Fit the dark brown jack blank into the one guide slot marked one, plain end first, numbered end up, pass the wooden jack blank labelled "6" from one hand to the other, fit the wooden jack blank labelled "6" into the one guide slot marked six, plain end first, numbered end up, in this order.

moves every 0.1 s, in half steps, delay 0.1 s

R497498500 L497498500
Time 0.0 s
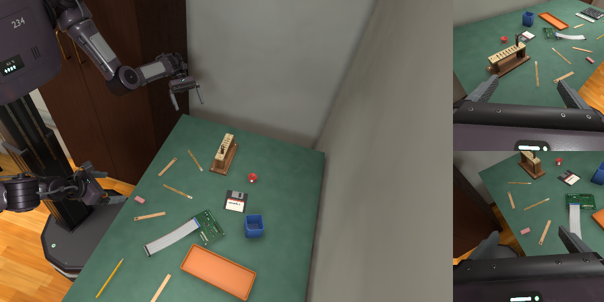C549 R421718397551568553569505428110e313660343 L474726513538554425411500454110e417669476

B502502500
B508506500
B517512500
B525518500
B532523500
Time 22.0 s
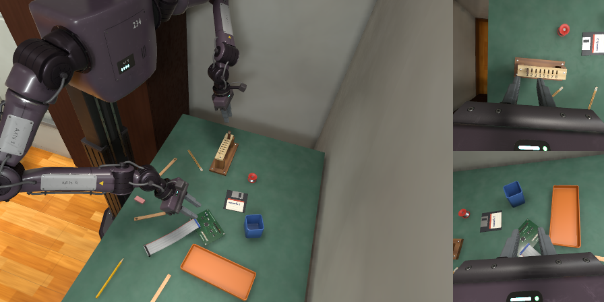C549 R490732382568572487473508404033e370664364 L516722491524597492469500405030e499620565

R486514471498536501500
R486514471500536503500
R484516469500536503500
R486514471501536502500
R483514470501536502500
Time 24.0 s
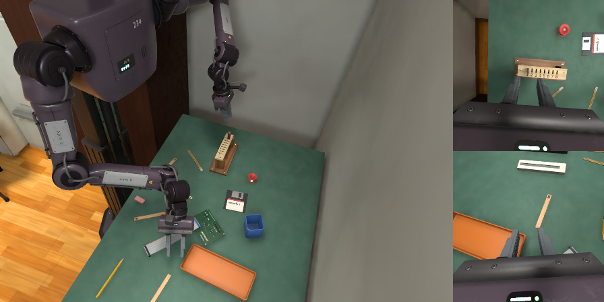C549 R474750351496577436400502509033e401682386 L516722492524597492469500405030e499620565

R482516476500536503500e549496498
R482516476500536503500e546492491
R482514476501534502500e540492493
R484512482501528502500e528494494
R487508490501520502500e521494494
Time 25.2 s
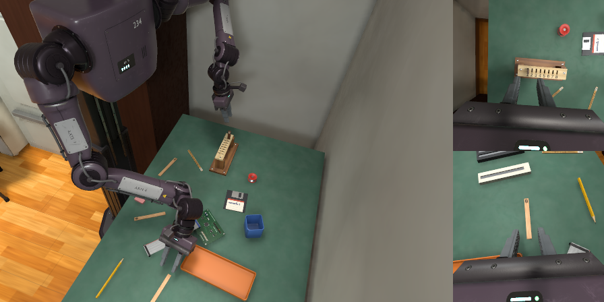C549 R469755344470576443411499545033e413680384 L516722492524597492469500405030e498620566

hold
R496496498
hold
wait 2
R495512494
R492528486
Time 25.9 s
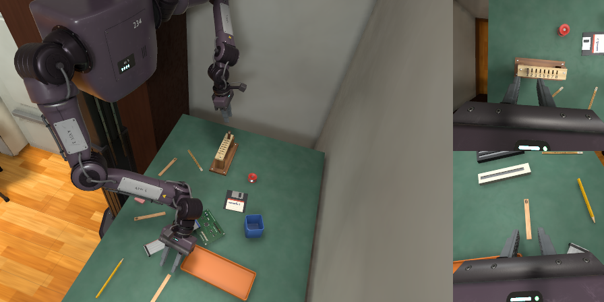C549 R468756343470576443411499545033e413680384 L516722492524597492469500405030e498620566

R487538480
R486542478500498497500
R487542480
R491536484
R495526494
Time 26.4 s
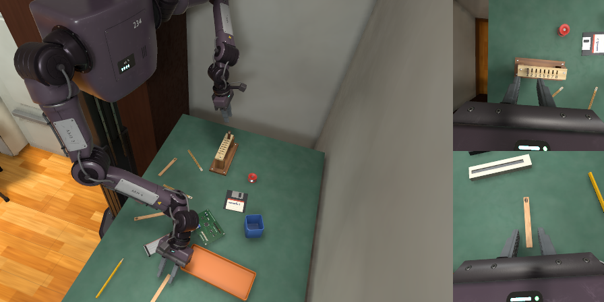C549 R466767338471577443411500545033e413682390 L516722491524597492469500405030e499620566

R496516498
R497510500
R497506500
R497502500
hold
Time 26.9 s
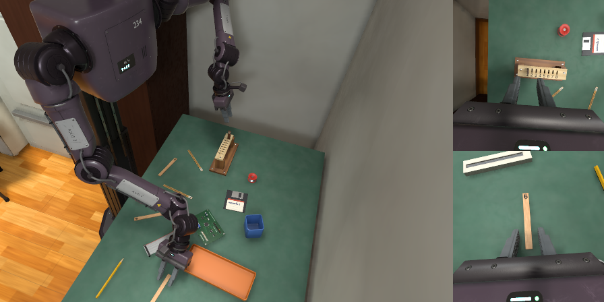C549 R466770338471577442411500545033e414682391 L516722492524597492469500405030e499620566

hold
R497500500500500500466
hold
hold
hold
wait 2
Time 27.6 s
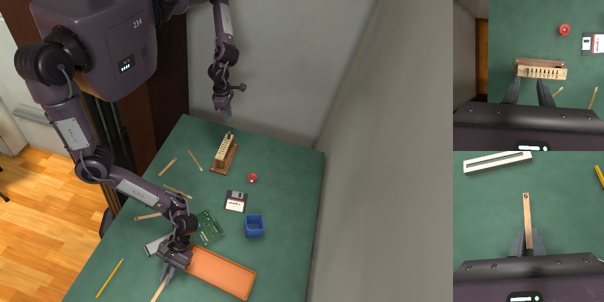C549 R466770338471576442411500545012e414682391 L516722492524597492469500405030e499620566

hold
hold
R498474497
R498446497
R499426498
R500418503499498498500
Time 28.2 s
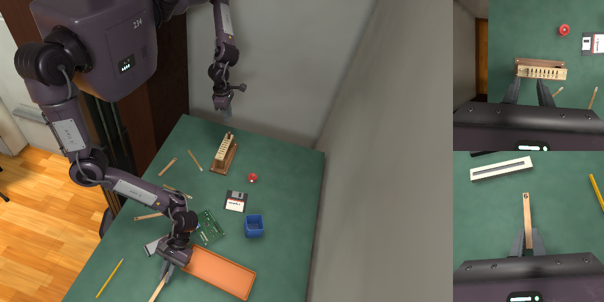C549 R466760338472577442410500544012e409681386 L516722491524597492469500405030e499620566

R508418514498486494500
R514430525497476490500e464472429
R515450534496472488500e457474440
R515468536495468486500e457480462
R518480537496466485500e458492487
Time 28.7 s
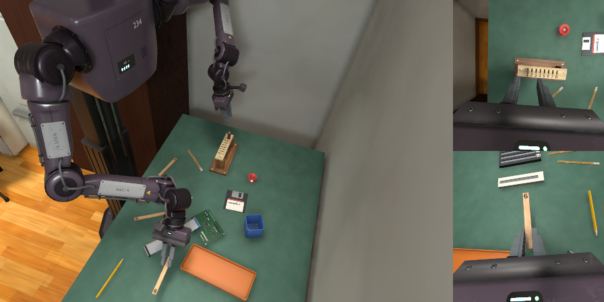C549 R469744344490577437404509526012e401676371 L516722491524597492469500405030e498620566

R519486538496466485500
R520488540495466484500
R520490540495466484500
R519490538496466485500e457500510
R520490540496466485500
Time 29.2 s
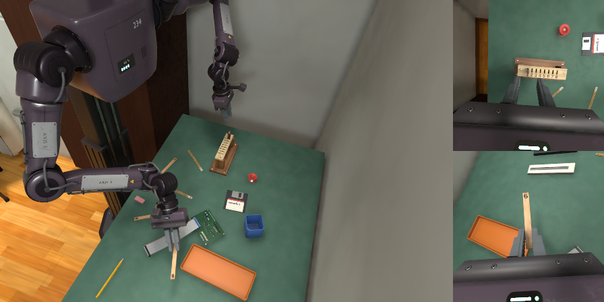C549 R475741356525573436404525491012e387674370 L516722492524597492469500405030e499620566

R518488541495466484500
R516488541495466484500
R517490542496466485500
R520488543496466485500
R517488542496466485500
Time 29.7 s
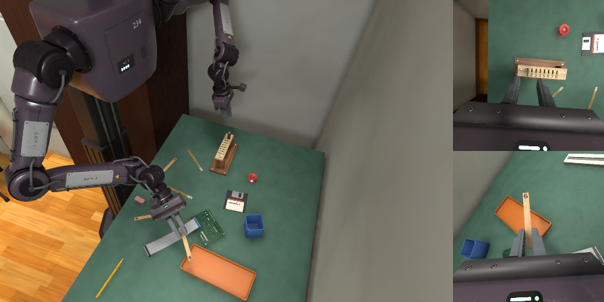C549 R481738368554565446416537460012e379671367 L516722491524597492469500405030e499620565

R517488542496466485500 L498496497
R517488542495466484500 L499484478498506507500
R515488544495468484500 L502472456494512515500
R515488544496468485500 L503468438491514522500e534500469
R515488544496466485500 L505470426490516527500e543504458
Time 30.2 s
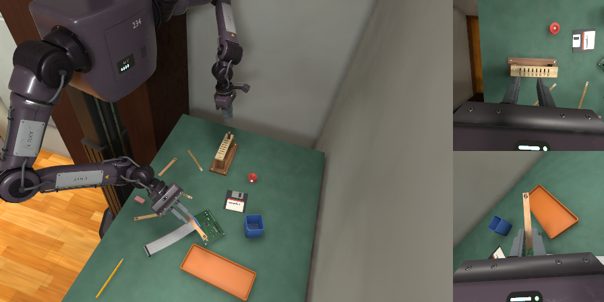C549 R485735379575554463437545437012e377667364 L517718485516598487464494407030e501620564

R515488544496466485500 L505476424489518528500e542506453
R514488545496466485500 L502484423489520528500
R514486545496466485500 L504486422488520527500
R512486546495466484500 L504488425488518527500
R512486546495466484500 L505488426489518528500
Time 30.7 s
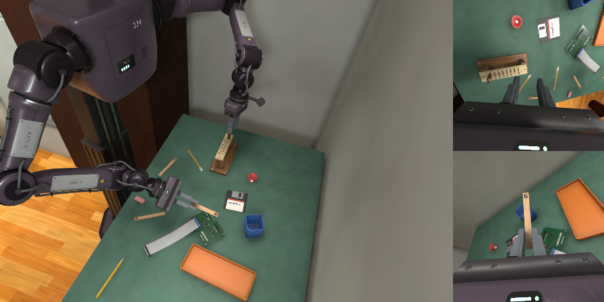C549 R490731393591540491471549418012e377663360 L519712461484595475452470418030e514623547

R510488547496466485500 L505486424489518528500
R512488546496466485500 L504486425488518527500
R510486547496466485500 L505486426488520527500
R509486546496466485500 L505486426489520528500
R508488547496466485500 L505486426489518528500
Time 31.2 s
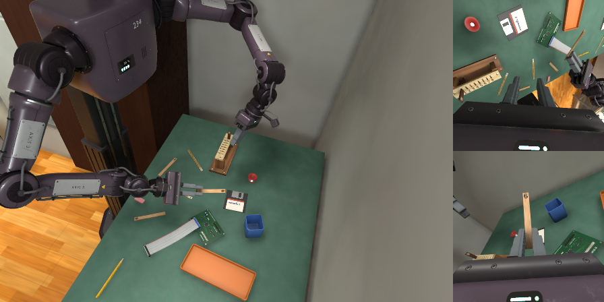C549 R494728406594527520506547412012e380662357 L521709440453584471449448432030e523627524

R509486546496466485500 L503486428488518527500e515490386
R509486546495468486500 L503486430488518527500e508474371
R506488538496474488500 L506486441491514522500e497472377
R503492528498480491500 L503488458494510515500e490482400
R500496517498488494500 L501492482
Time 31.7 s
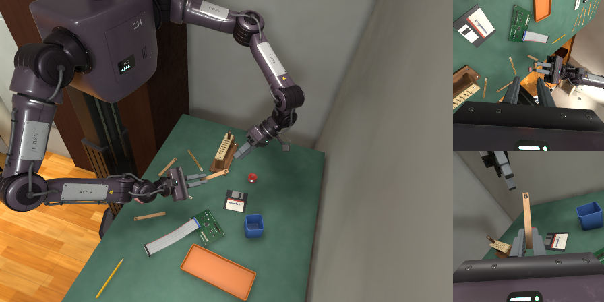C549 R496725415589517543532542415012e385662355 L523706423433569472453432444030e525623498

L499496498498500501500
L496498505498500501500
R498498504
hold
hold
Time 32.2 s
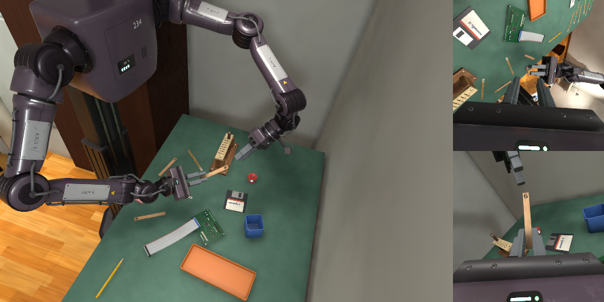C549 R496725417587516546536541416012e387662355 L523705422431567472454430446030e524622492

hold
L498500504
hold
L496498505
hold
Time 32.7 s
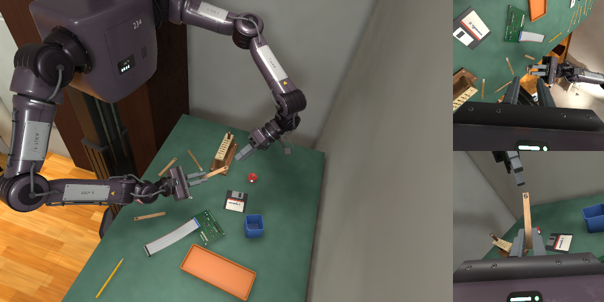C549 R496725417587516546536541416012e387662355 L523705422431567472454430446030e524622492

hold
hold
L482512496
L467526490
L455534486499500498500
L454536485
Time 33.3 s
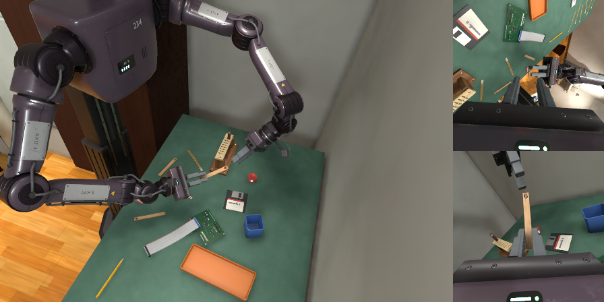C549 R496725417587516546536541416012e387662355 L520708421431567472454430446030e524625493

L459534488
L467526490
L477518492498498501500
L485512496
L491506502
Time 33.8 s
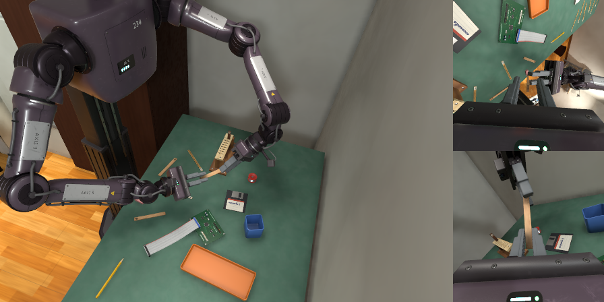C549 R496725417587516546536541416012e387662355 L510717417431567471454429446030e522632494

hold
hold
L498498501499500498470
hold
hold
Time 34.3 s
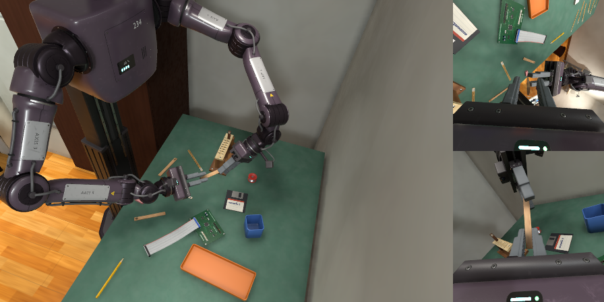C549 R496725417587516546536541416012e387662355 L510718416432567471454429446030e522632494

L498498504
hold
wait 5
L500498503
hold
hold
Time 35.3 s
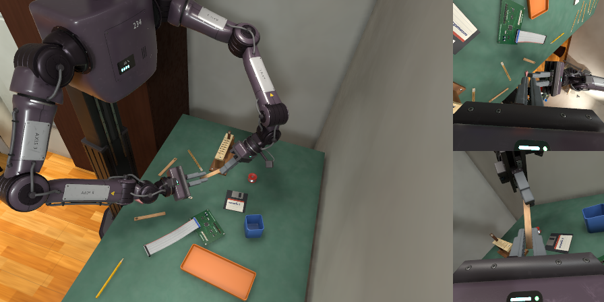C549 R496725417587516546536541416012e387662355 L510718417432567471454429446003e522632494

hold
R498498501500500500524
hold
hold
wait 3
R485496496 L509490506
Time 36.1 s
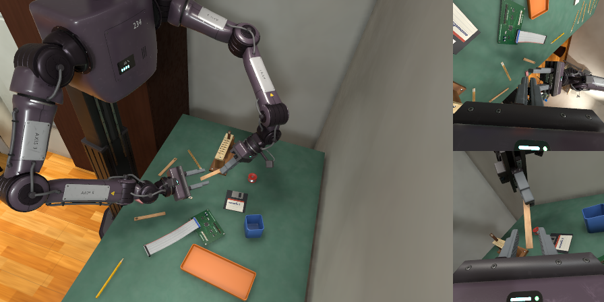C549 R496725417587516546536541416036e387662355 L510718417432567471454429446003e522632494

R460492483 L530474507
R437488470 L541468522502496496500
R421484462 L536476551506488488500
R421484464 L523492578510480483500
R435486474 L513502590510476480500
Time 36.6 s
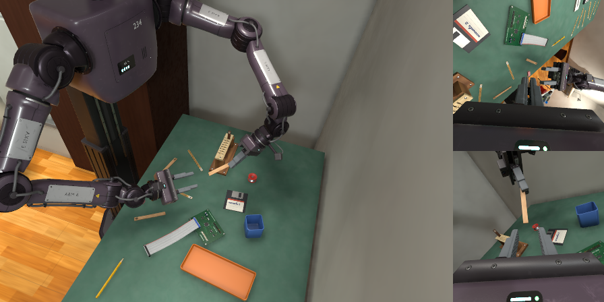C549 R484723410587517546536541416036e378654351 L518713422436571470453433443003e524628501

R459490486 L505506594510476480500
R484496495 L504508592510476480500
L505510589510476480500
L505510589510476480500
L503508588512476479500
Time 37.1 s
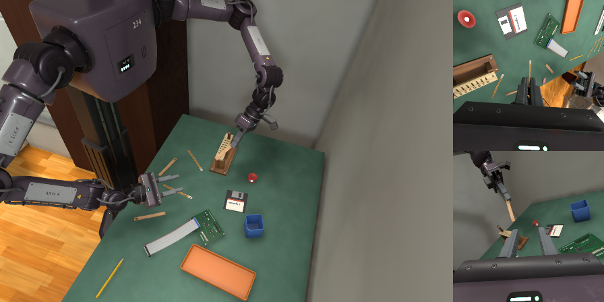C549 R474721406587516546536541416036e373648349 L520714447459584465457448426003e520626534

L502508589510476477500
L503508590510478477500
L503510590510478480500
L502518573508480484500
L500530547506488488500
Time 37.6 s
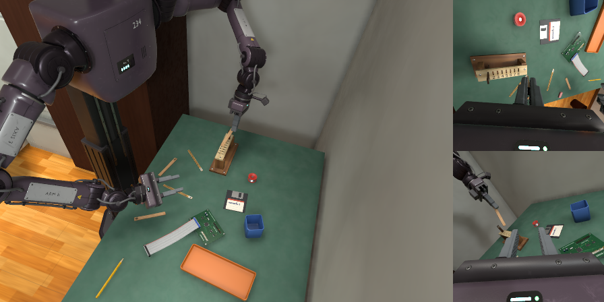C549 R474721406587516546536541416036e373648349 L522718474488594468468466412003e505620560

R499500498 L499534526504494495500
L500532510
L498528501
L497526500500500497500
L498520501
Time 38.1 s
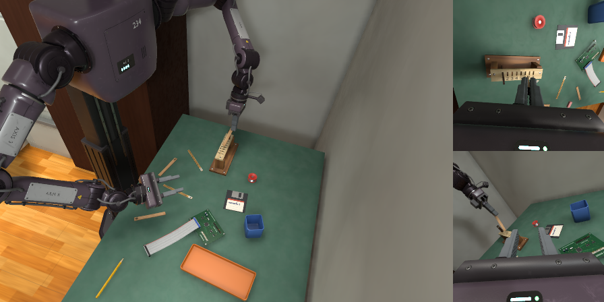C549 R475721406587516546536541416036e373648349 L522726479492595470471469410003e504622560

L497516502e507502492
L497510500e508500491
L499504498
hold
hold
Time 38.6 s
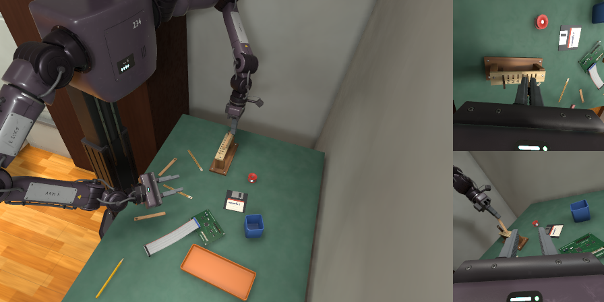C549 R474721406587516546536541416036e373648349 L522730479494595470470469409003e505623559

hold
L498500501
L499502498
L499504498
L498504501
hold
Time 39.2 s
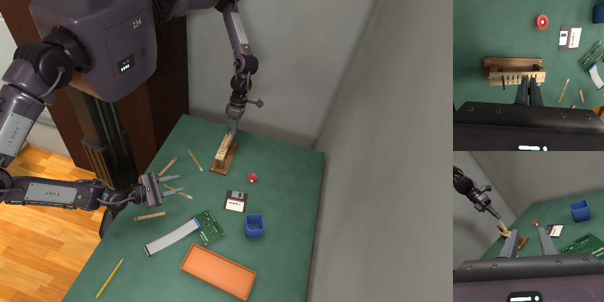C549 R474721406587516546536541416036e373648349 L522731479494595470471469409003e506623558

L498500504
hold
L498498501506500498500
L494496489518500494500
L493494480530500490500
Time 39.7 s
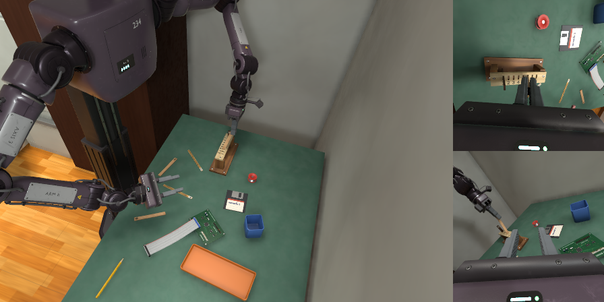C549 R474721406587516546536541416036e373648349 L522731478495596473470472409003e507624556

L494496479527500490500
L498498484520500493500
L496498488516500495500
L494496489515500494500
L494498492510500490500
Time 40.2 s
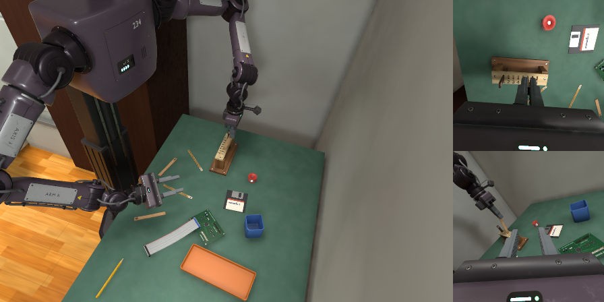C549 R475721405587516546536541416036e373648349 L521731474501600493469494405003e515627545

L492498499502500486500
L485498504494500479500
L480500507492500476500
L479502508492500476500
L479504508493500480500
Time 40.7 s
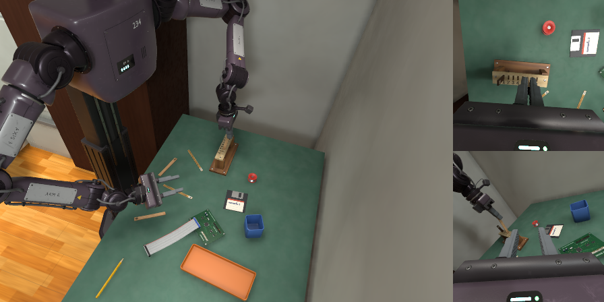C549 R474721406587516546536541416036e373648349 L518730473519598494469500405003e513629546

L486504505497500490500
hold
hold
hold
L498514501
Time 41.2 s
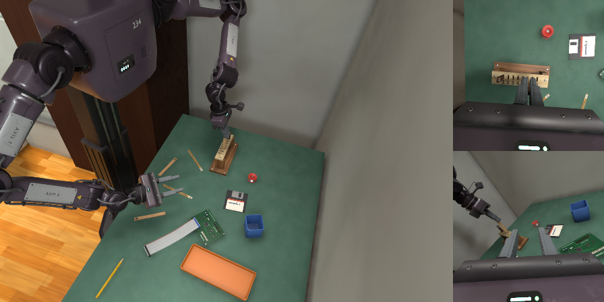C549 R475721405587516546536541416036e373648349 L516731474526596492469500405003e513629547

L497530502
L497542502e503514488
L498550501e505514484
L498546501
L498538501
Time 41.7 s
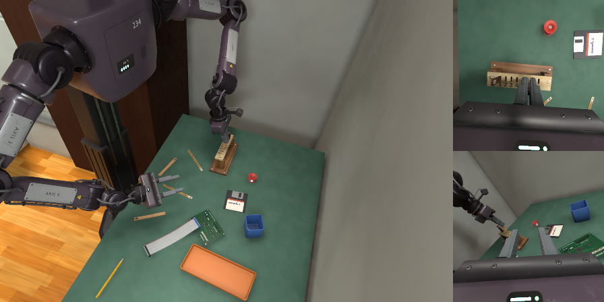C549 R474721406587516546536541416036e373648349 L516741474526596491469500405003e513633544

L498524501
L498512501
hold
hold
L498500501500500500527
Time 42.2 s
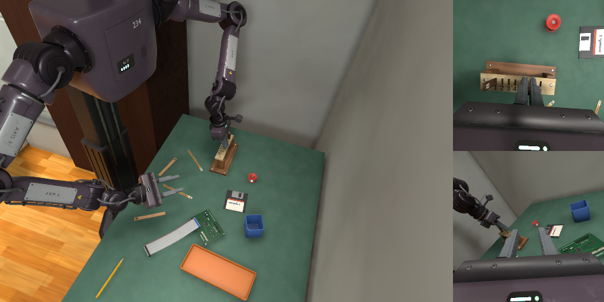C549 R474721406587516546536541416036e373648349 L515746474526596492469500405003e513635543

hold
hold
hold
hold
hold
L498494501
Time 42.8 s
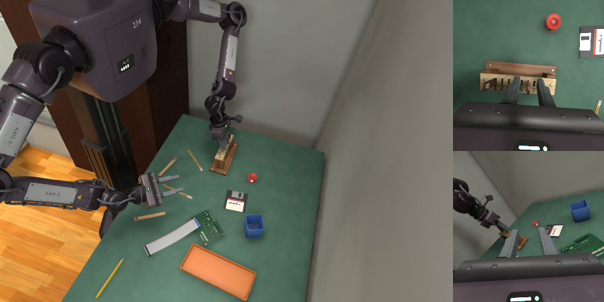C549 R474721406587516546536541416036e373648349 L515746474526596492469500405030e513635542

L494472502
L491448504
L486430505
L485418506
L485412506
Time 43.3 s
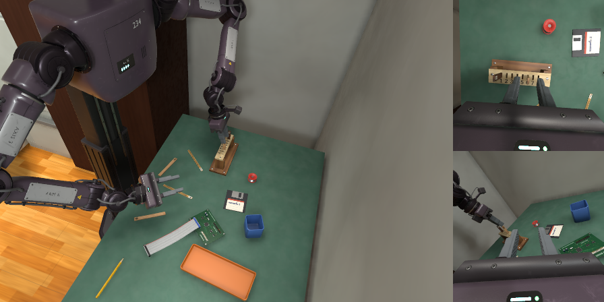C549 R474721406587516546536541416036e373648349 L513734474526596491469500405030e512631546

L486414505
L488428504
L491448504
L492472503
hold
